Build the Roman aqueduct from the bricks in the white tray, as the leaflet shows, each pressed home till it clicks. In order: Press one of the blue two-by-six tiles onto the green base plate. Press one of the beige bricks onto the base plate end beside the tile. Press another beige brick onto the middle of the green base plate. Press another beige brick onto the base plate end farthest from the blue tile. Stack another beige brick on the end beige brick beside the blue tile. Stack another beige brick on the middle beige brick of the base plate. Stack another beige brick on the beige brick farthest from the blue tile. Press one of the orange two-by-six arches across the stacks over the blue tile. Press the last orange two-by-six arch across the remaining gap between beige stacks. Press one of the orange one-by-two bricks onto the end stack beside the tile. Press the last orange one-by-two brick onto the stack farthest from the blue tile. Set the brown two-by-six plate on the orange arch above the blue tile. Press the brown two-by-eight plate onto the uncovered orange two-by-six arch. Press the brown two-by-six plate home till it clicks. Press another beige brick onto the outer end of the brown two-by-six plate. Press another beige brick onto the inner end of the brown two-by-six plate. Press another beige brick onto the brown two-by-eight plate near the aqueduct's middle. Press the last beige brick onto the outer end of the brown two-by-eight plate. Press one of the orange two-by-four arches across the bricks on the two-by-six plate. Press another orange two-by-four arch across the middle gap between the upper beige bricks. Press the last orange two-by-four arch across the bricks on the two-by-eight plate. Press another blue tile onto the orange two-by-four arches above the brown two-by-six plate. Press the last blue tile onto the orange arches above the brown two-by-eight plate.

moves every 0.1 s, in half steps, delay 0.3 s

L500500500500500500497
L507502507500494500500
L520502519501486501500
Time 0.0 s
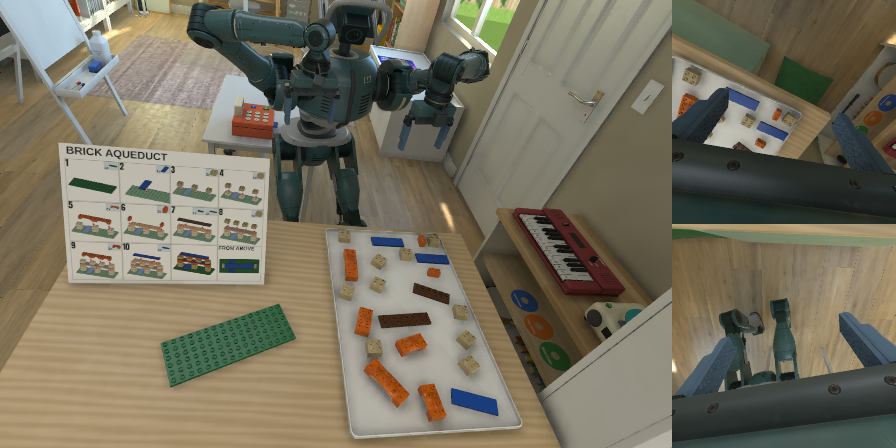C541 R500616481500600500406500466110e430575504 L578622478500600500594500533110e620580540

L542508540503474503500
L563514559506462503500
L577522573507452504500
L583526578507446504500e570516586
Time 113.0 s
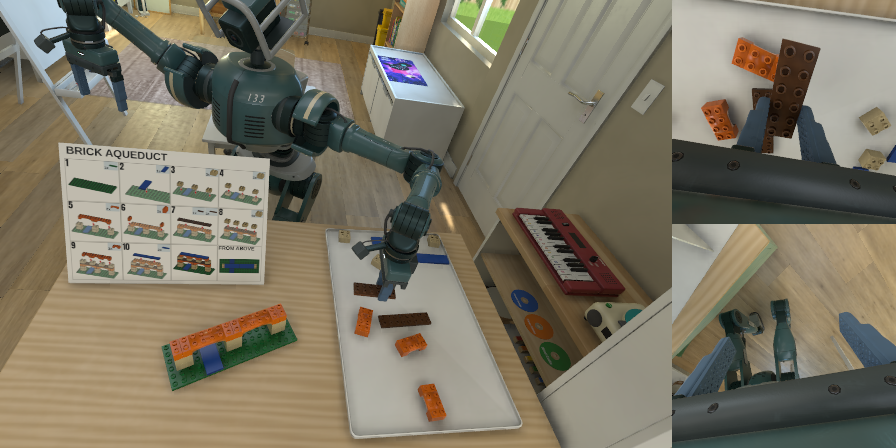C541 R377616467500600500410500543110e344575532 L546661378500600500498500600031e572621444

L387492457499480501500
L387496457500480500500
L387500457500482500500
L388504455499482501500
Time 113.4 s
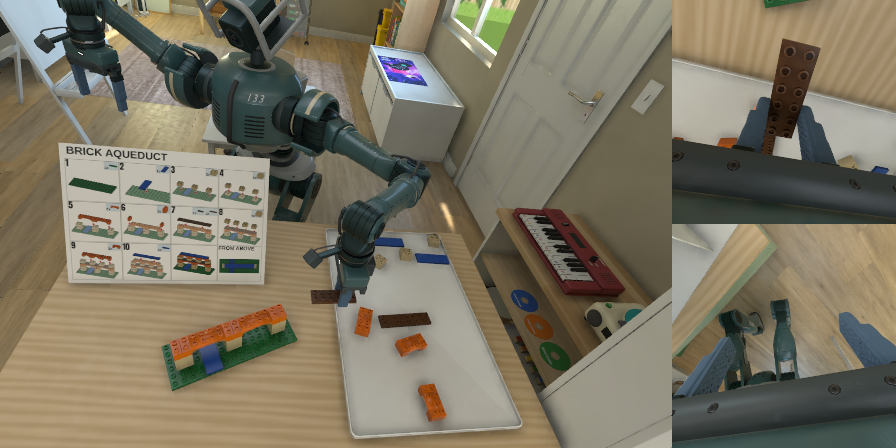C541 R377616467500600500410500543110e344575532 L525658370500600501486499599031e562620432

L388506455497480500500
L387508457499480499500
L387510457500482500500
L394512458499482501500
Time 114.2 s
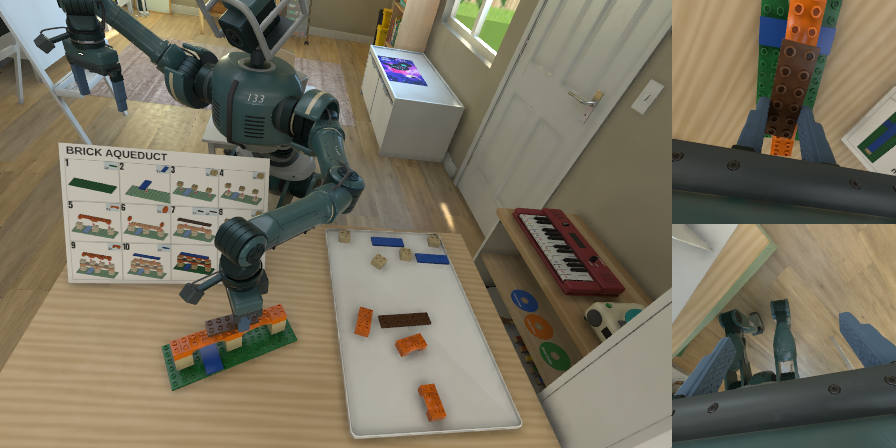C541 R377616466500600500410500543110e344575532 L473660350499600501456499590031e512617411

L493506496
L501504499
hold
hold
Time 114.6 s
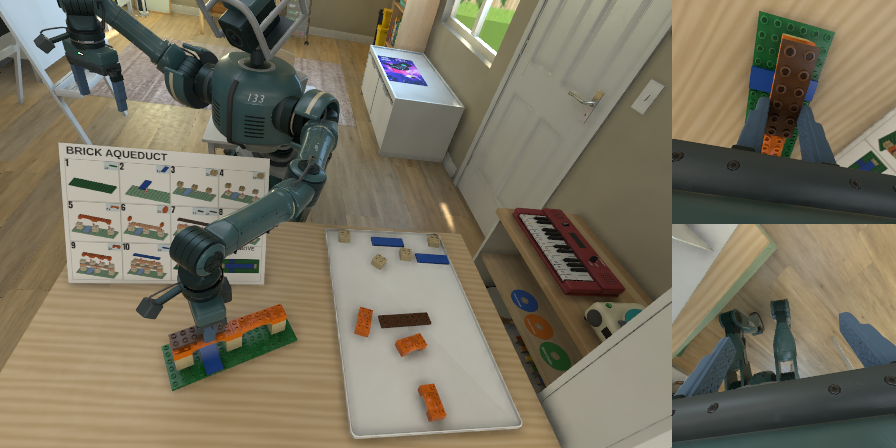C541 R377616466500600500410500543110e344575532 L464662346500600500451500587031e501617411

hold
L500504500503502500500
L501510501
L500512500
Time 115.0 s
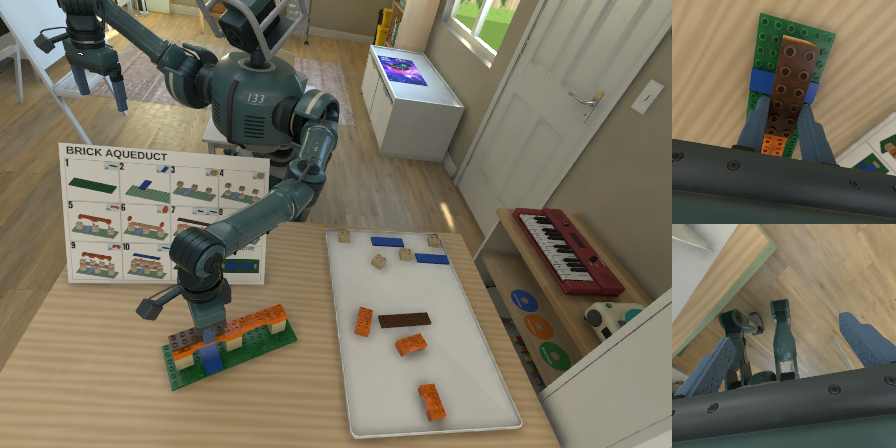C541 R377616466500600500410500543110e344575532 L464662346500600500451500587031e501617411

L501510499
L500506500
L501508501
L501518501
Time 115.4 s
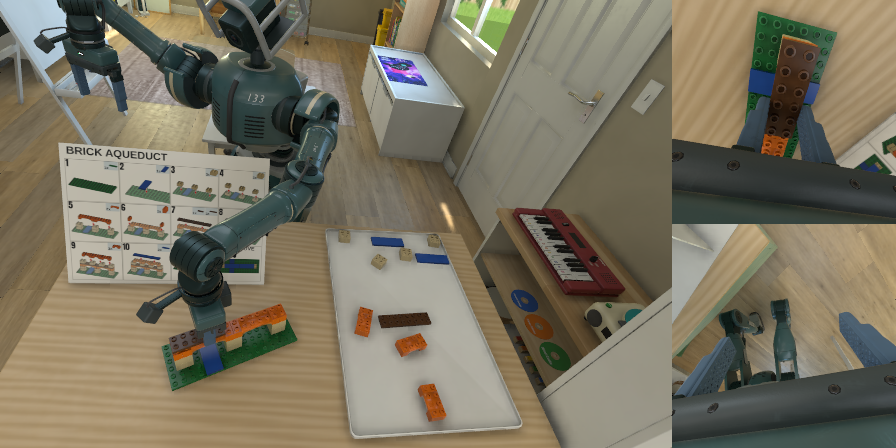C541 R377616466500600500410500543110e344575532 L464664346500600501452499588031e500618411

L501528501
L503538503503500497500
L503546503
L503544503
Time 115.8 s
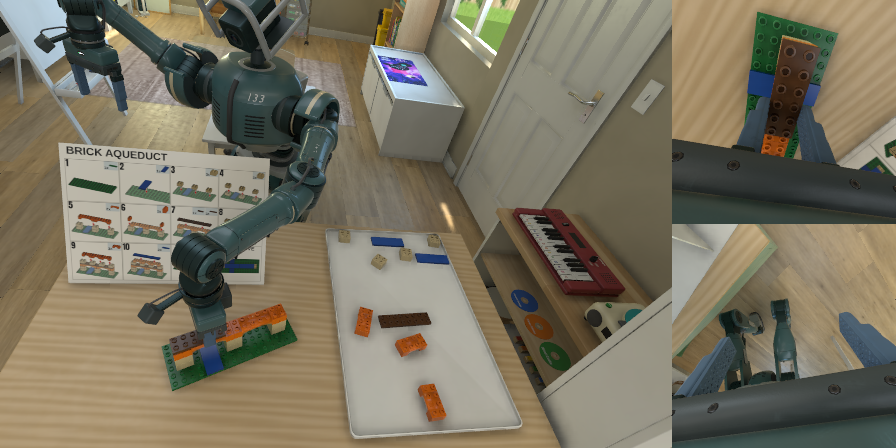C541 R377616467500600499410501543110e344575532 L464665346499600500452500588031e501619411

hold
hold
L501524501
L500506500504500498512
L500502500
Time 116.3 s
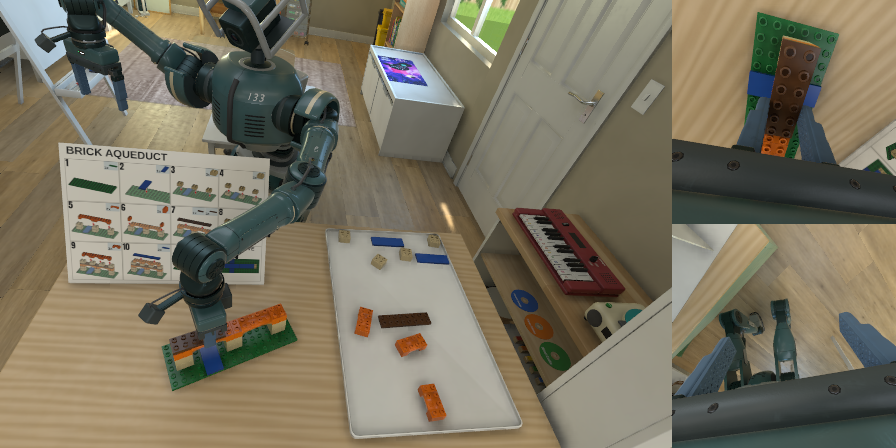C541 R377616467500600499410501543110e344575532 L464666346499600499452500588031e501619411

hold
hold
L501494501
L500476500
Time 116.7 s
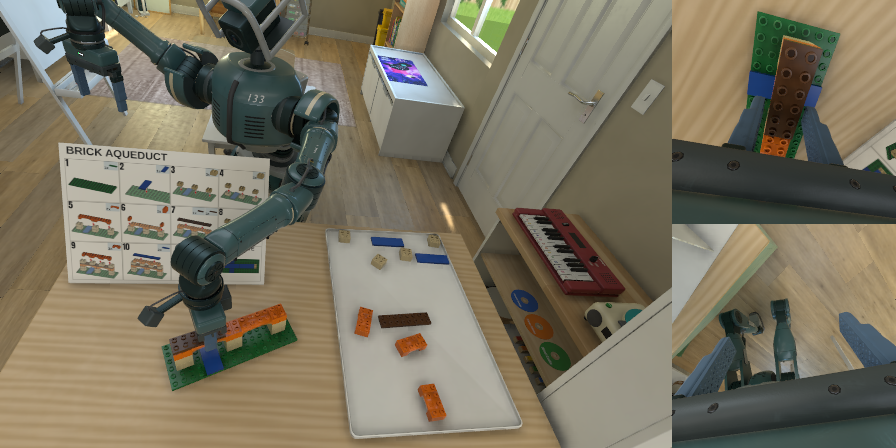C541 R377616466500600500410500543110e344575532 L464666346499600501452499588043e501619411

L500460500500500500470
L499470501
L499492499
L499504499
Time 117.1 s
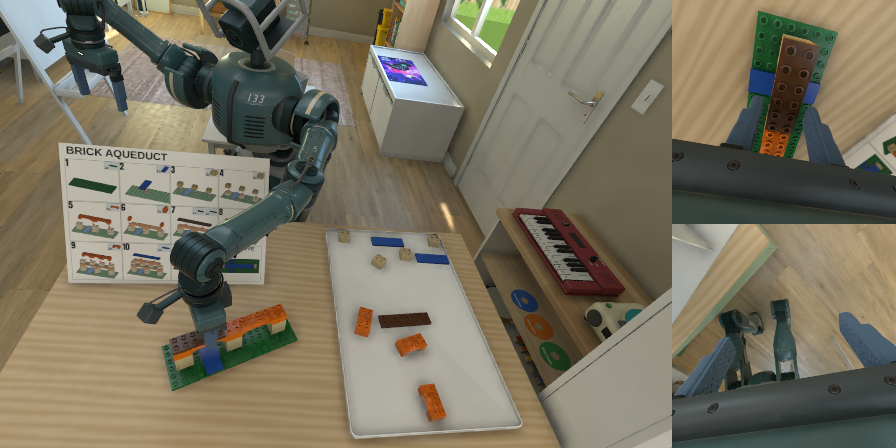C541 R377616466500600500410500543110e344575532 L464662346500600501452499588042e499616412

L499504499
L499504499
L499506499
L500518500
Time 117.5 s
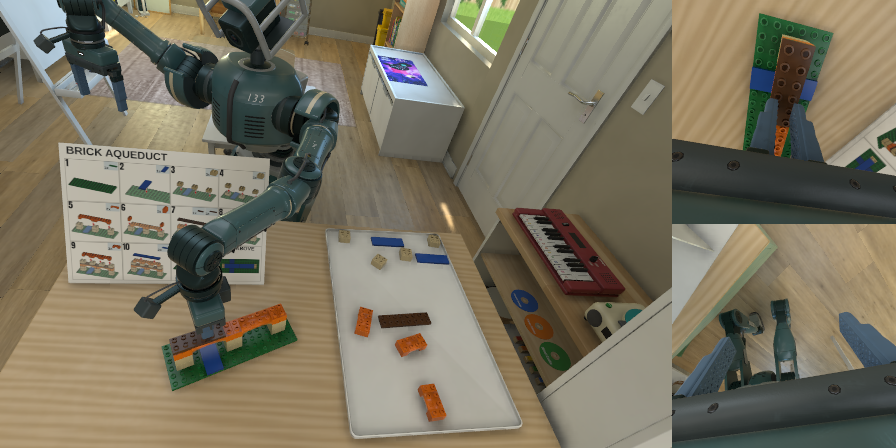C541 R377616466500600500410500543110e344575532 L464661346500600501452499588013e498616412

L501530501
L503538500
L503546500501500499500
L504550501
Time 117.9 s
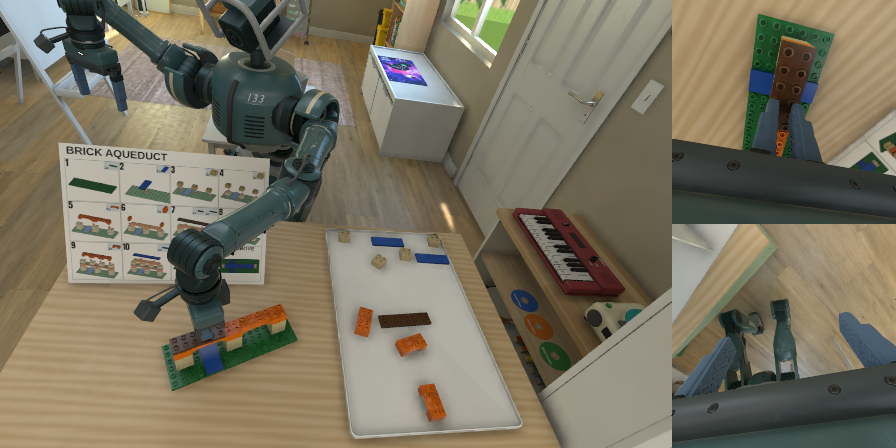C541 R377616467500600500410500543110e344575532 L463663346500600501452499588013e498617412

L504546501506500497500
L503518500
L499492499504500498500
L488486492
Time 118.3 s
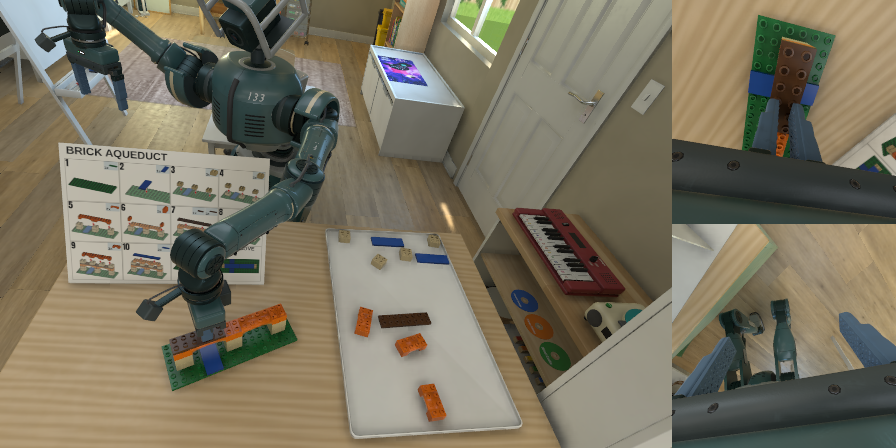C541 R377616467500600499410501543110e344575532 L463664346499600499452500588013e500618411

L483486489e407478523
L484494496499500499500e406482527
Le447490519
hold
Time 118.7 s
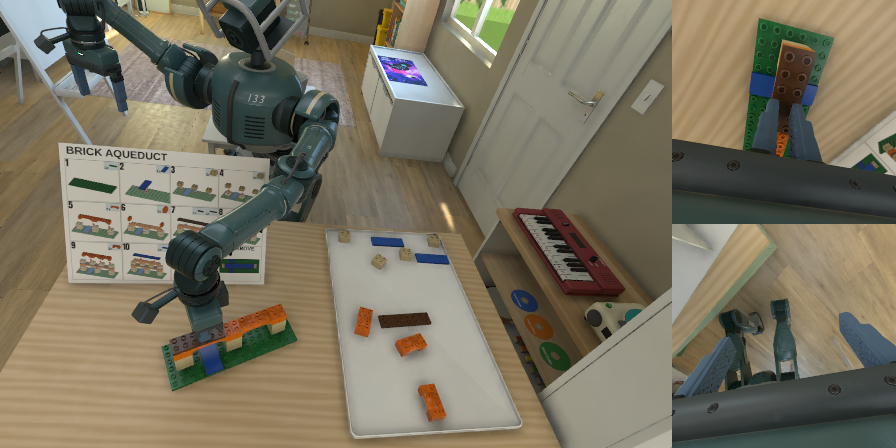C541 R377616467500600500410500543110e344575532 L461662345499600501452498588013e489615414

hold
hold
hold
hold
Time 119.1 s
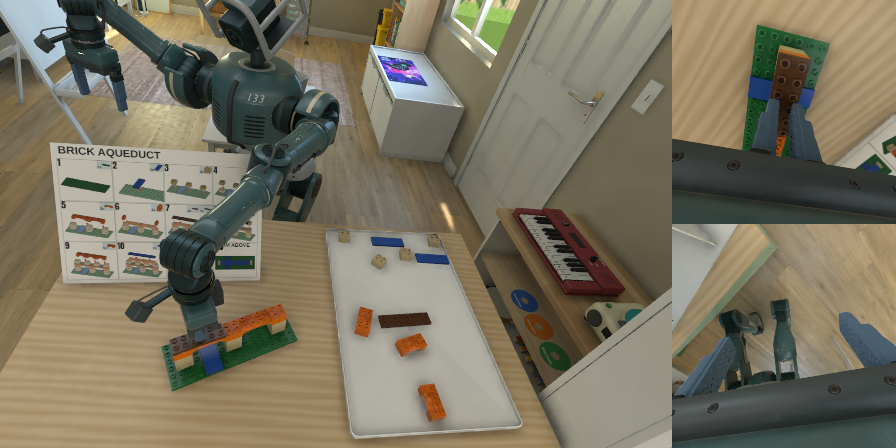C541 R377616466500600500410500543110e344575532 L461662345499600501452499588013e482613416

L503500500e542506485
L507500501
L510502504501502501500
hold
L504498504500500500500
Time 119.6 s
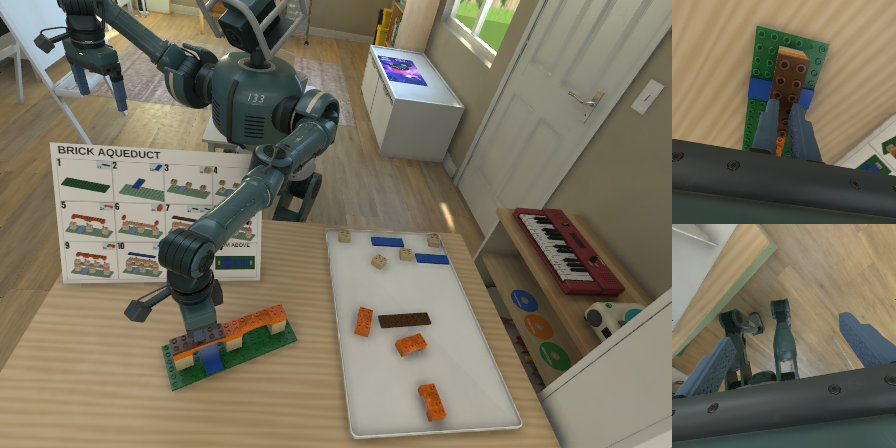C541 R377616467500600500410501543110e344575532 L461661345500600501452499588013e490615414

L510502507
L511516505
L503530503
L499540501
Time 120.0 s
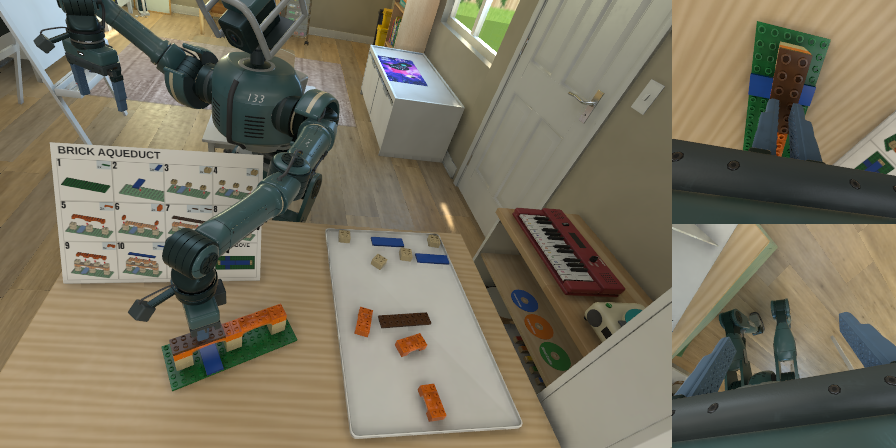C541 R377616467500600500410501543110e344575532 L462661346500600501452499588013e497616412

L501548501503500500500
L501552501
L501548501
L500520500
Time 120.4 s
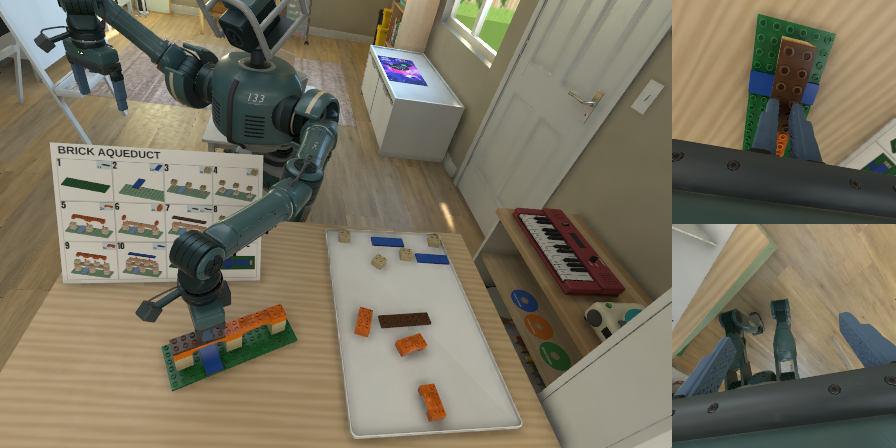C541 R377616467500600499410501543110e344575532 L464664346499600499452500588013e500617411

L497492497504500498500
L484486491
L481488491e407482523
L487494499e437488517
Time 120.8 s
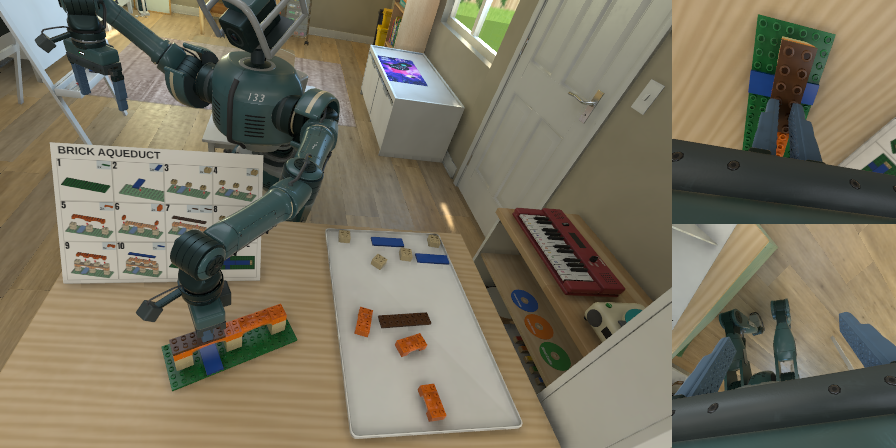C541 R377616467500600499410501543110e344575532 L464664346499600500452499588013e499617412

Le476496508
hold
L499500499
hold
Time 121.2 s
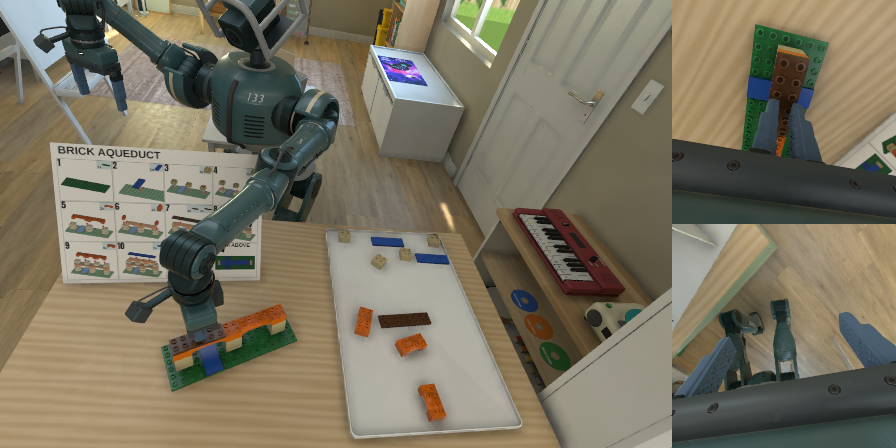C541 R377616467500600500410500543110e344575532 L461662345499600501452498588013e485614415

hold
hold
hold
L503500500e529508492
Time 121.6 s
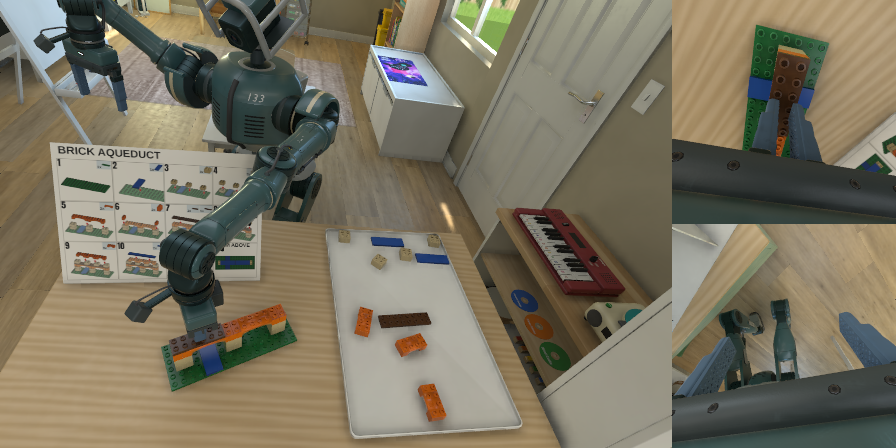C541 R377616466500600500410500543110e344575532 L461662345499600501452499588013e485614415

L506498503e558510486
Re500502500 L509488503499500499500e542500490
L507482504499500499531
L521482506500502500500
L544486511501504501500
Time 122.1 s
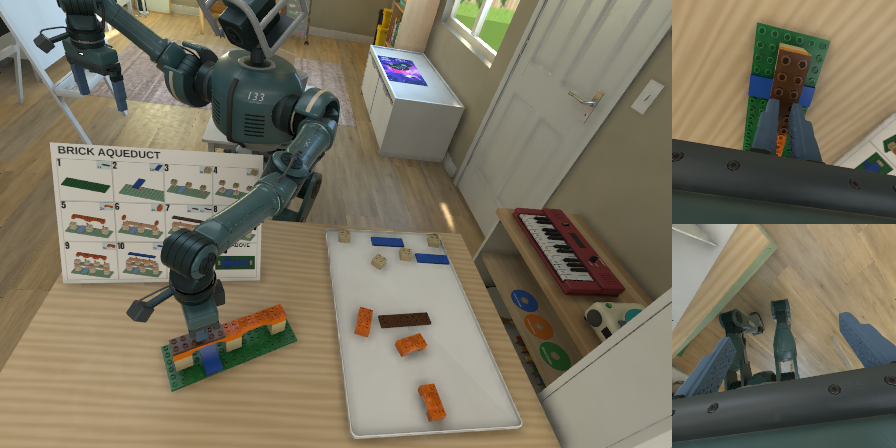C541 R377616466500600500410500543110e344574532 L462661345499600501452499588013e490615413

L573492519501506501500
L594492528500508500500
L611494534500508500500
L617496533501510501500
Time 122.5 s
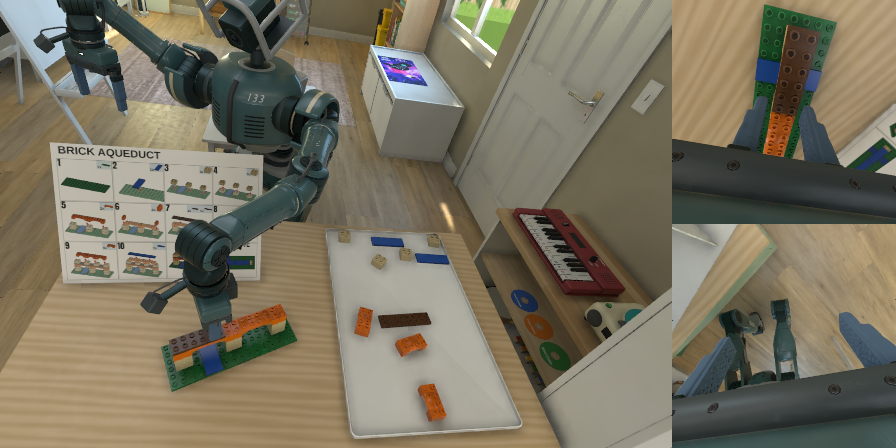C541 R377616466500600500410500543110e344575532 L471658347500600501455499589044e509615411

L617500533501510501500
L618502535500510500500
L618504535501510499500
L617508533501510499500
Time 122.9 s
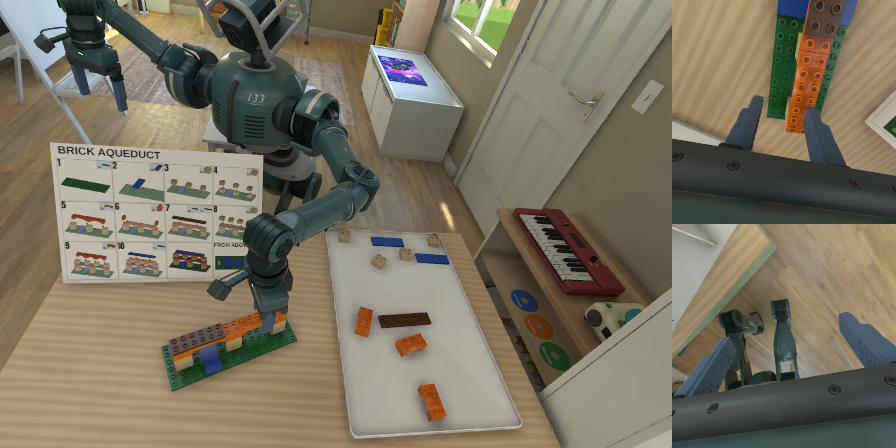C541 R377616466500600500410501543110e344575532 L495657354499600500461500592044e536618416

L616516532500510500500
L616522532500510500500
L614524533501510501500
L613526532503508500500
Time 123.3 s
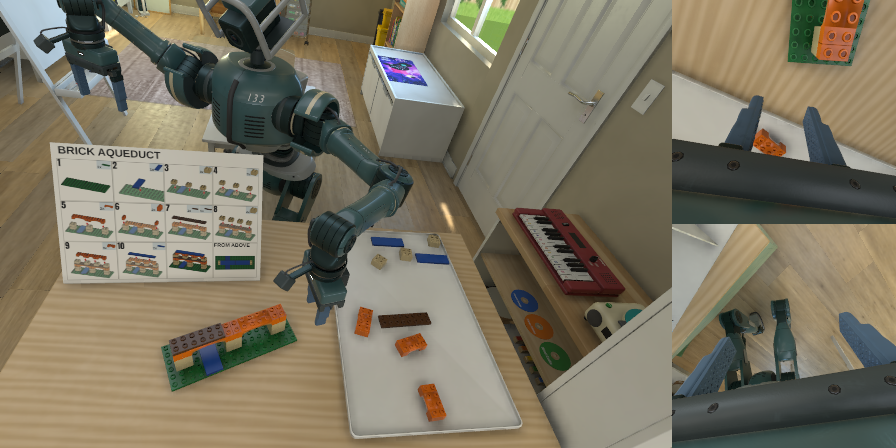C541 R377616466500600500410501543110e344575532 L518658361500600500467500594044e551619423

L613530532501508499500
L613534532499510499500
L608534531499510499500
L600532528500508500500
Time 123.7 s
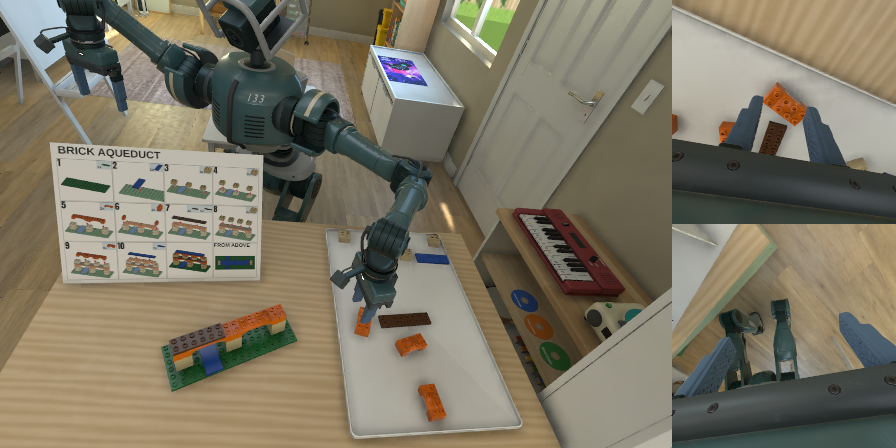C541 R377616466500600500410500543110e344575532 L542663367500600500474500596044e566621436

L580528523500506500500
L554522515500504500500
L530514509
L513506504
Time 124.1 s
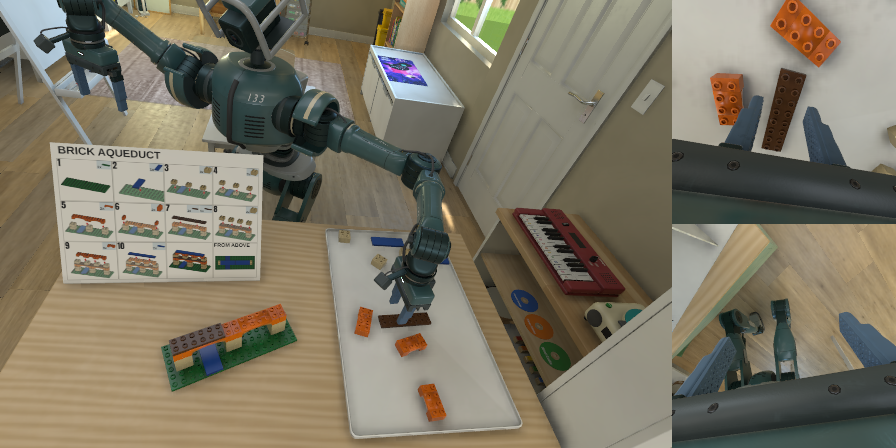C541 R377616466500600500410500543110e344575532 L567671374500600500481500598044e576622449

hold
hold
hold
hold
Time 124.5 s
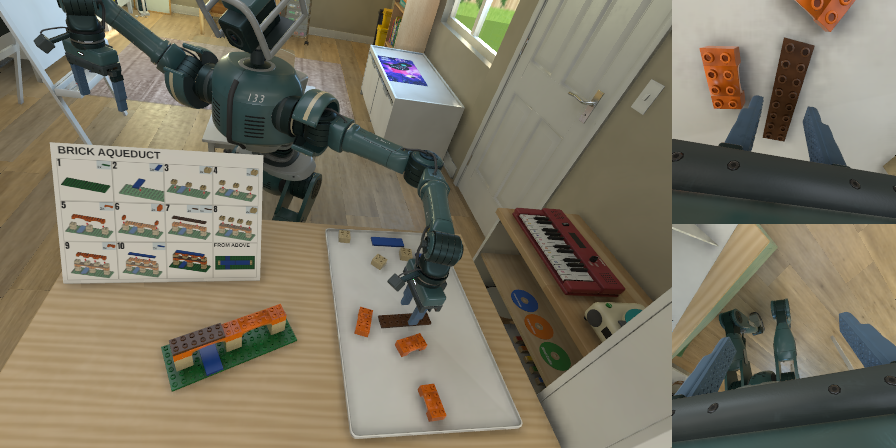C541 R377616466500600500410500543110e344575532 L571673375500600500482500598044e577622451

hold
L499500499
hold
L499500499
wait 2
L501526501
L503550503
L504544504
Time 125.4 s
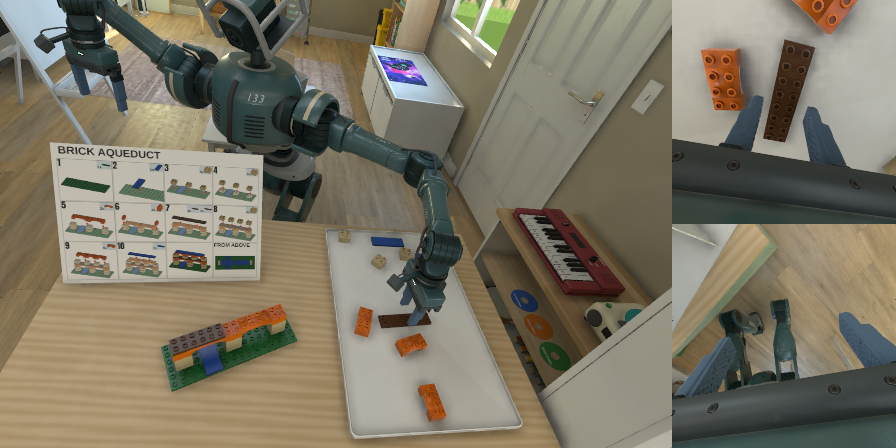C541 R377616466500600500410500543110e344575532 L570673375500600500482500598044e577622450

L501520501500502500460
L500506500500502500460
L499502499500500500460
hold
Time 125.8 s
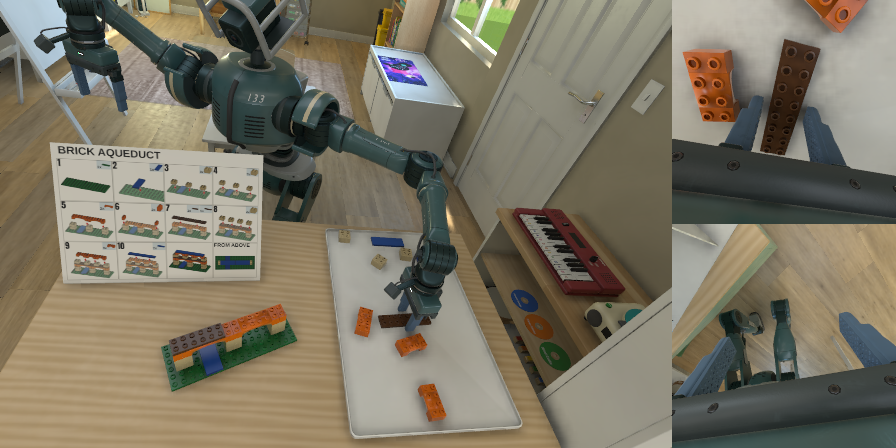C541 R377616466500600500410500543110e344575532 L571681376500600500482500598044e577622451

L500496500
L500472500
L496446499
L473444497500496500500
